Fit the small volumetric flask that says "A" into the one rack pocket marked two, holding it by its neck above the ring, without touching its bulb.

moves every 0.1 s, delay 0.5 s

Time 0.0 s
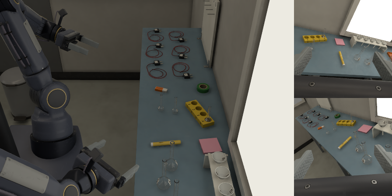C538 R481670404550532580578522442110e407589341 L449653524592529472480472406110e393587480

hold
L504504500500499501500
L511511500501497504500
L521520501502495507500
L530527501502493509489
L536533502502492511500
L539535502502491513485
L540534501503491513500
L541533501503491512482
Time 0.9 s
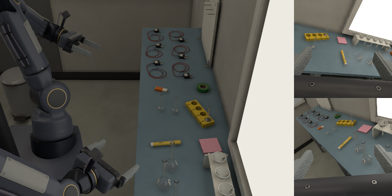C538 R481670404550532580578522442110e407589341 L453657524591533475484472405110e393587480

L541531501503491512500
L542531501503491512482
L542530502503490512500
L542529502503490512490
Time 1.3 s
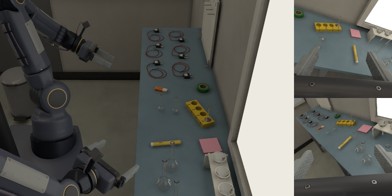C538 R481671404550533580578522442110e407589341 L469671525586548487500474403084e396587482

L543527502503491512500
L543526502503491512500
L544526503503491512500
L544525502502492512500e558513508
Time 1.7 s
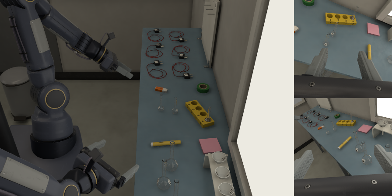C538 R481671404550533580578522442110e407589341 L487685525577563500516480403052e403587491

L543523504503492511500
L538519506503493510500
L530514506502494507500
L520509505501496505500
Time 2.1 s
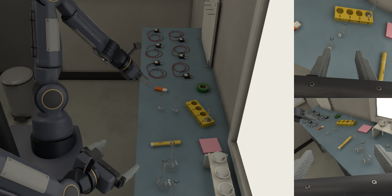C538 R481671404550533580578522442110e407589341 L505697526564576512532488406044e421589502

L511504502501498503500
hold
hold
hold
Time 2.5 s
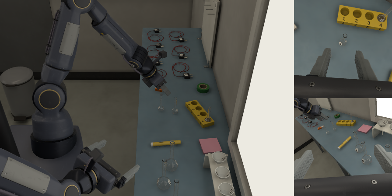C538 R481671404550533580578522442110e407589341 L523707528549585521543498410044e444595505

hold
hold
L498498500
hold
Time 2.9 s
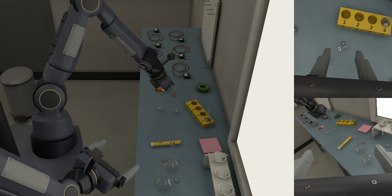C538 R481671404550533580578522442110e407589341 L527709529545586524546500411044e451599506

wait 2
L502506501500500500495
L506513503500500500489
L509518504
L510519505500500499484
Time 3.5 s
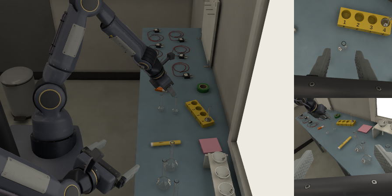C538 R481671404550533580578522442110e407589341 L527709529545586524546500411044e451599506

L509518505
L507514504500500500494
L505510502
L503506502
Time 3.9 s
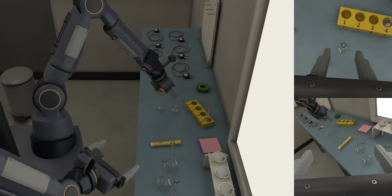C538 R481671404550533580578522442110e407589341 L529713529545586524546500411044e454600506

L501503501
hold
hold
L499499499500500499486
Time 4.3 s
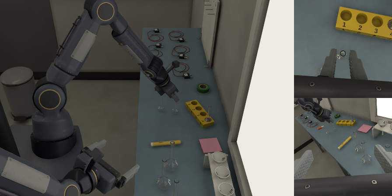C538 R481671404550533580578522442110e407589341 L533721531545586523546500411022e462605506

hold
L499499499500500500500
hold
hold
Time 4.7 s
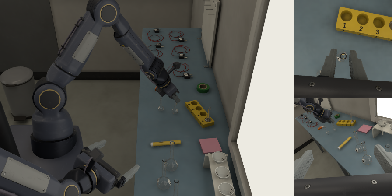C538 R481671404550533580578522442110e407589341 L534722532545586523546500411022e464607506

hold
hold
L499499500500500500497
hold
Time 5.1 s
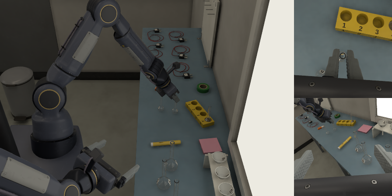C538 R481671404550533580578522442110e407589341 L533722532545586523546500411010e464607505

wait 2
L501490499
L503479499
L513470501500501500500
L525468502500503500500
L537476502500503500500
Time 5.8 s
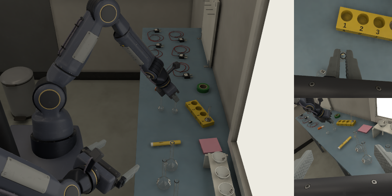C538 R481671404550533580578522442110e407589341 L533722532545586523546500411009e464607506

L545487502500503500500
L544499501500503500500
L536508502500502499500
L522512501
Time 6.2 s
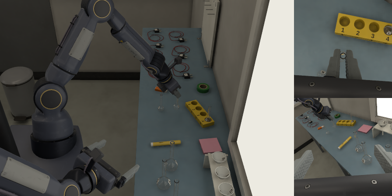C538 R481671404550532580578522442110e407589341 L536714532545586523546500411009e458605510

L509512500500501499500
L502506499
hold
hold
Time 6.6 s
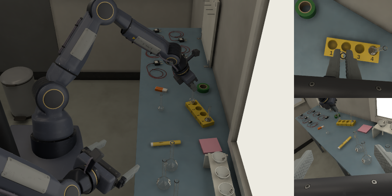C538 R481671404550533580578522442110e407589341 L554708533546586521541500409009e463613515

hold
L499504500
L498510500
L498512500
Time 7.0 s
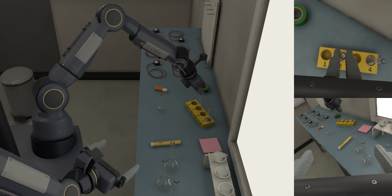C538 R481671404550533580578522442110e407589341 L561713533547586520540500408009e468618516

L499510500
L499509500501500500500
L499507500
L499505499
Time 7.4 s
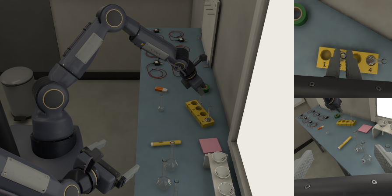C538 R481671404550533580578522442110e407589341 L561715533547586520540500408009e469619516

L499504500
hold
hold
L499501500500500500515
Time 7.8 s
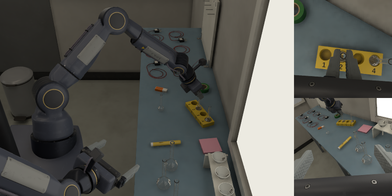C538 R481671404550533580578522442110e407589341 L560720533547586521540500408009e471621516

hold
hold
hold
L498497499
L495491498
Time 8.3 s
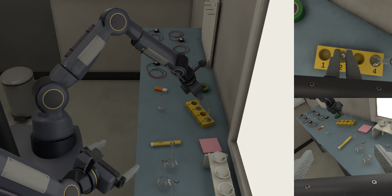C538 R481671404550533580578522442110e407589341 L560721533547586521540500408009e472622516

L491483496e491486495
L485472493e484478493
L480464490500500500531e476473494
L478461490e473472495
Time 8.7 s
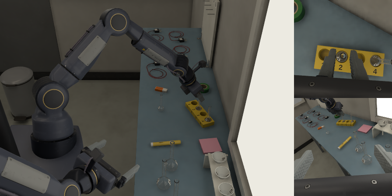C538 R481671404550533580578522442110e407589341 L561721533547586521540500408024e472622516

L480463491e473476495
L485472493e479483496
L489482495
L494490497
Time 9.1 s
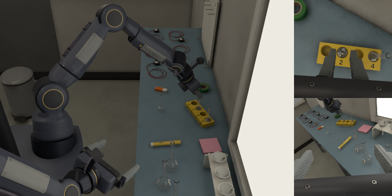C538 R481671404550533580578522442110e407589341 L557715532547586521540500408024e468616514

hold
hold
hold
hold
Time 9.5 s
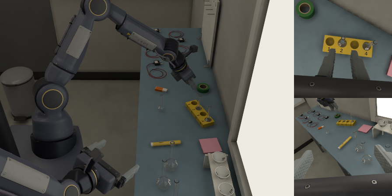C538 R481671404550533580578522442110e407589341 L549700528547586521540500408034e456605512

hold
hold
hold
hold
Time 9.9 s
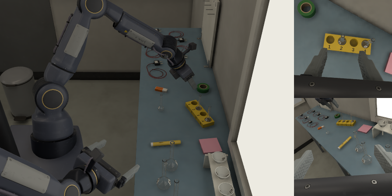C538 R481671404550533580578522442110e407589341 L548698527547586521540500408055e455604511

hold
hold
hold
hold
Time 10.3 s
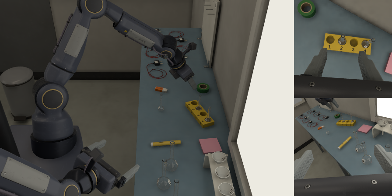C538 R481671404550533580578522442110e407589341 L548698527547586521540500408055e454604512

hold
hold
hold
hold
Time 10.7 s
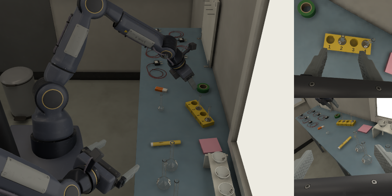C538 R481671404550533580578522442110e407589341 L548698527547586521540500408055e454604512

done
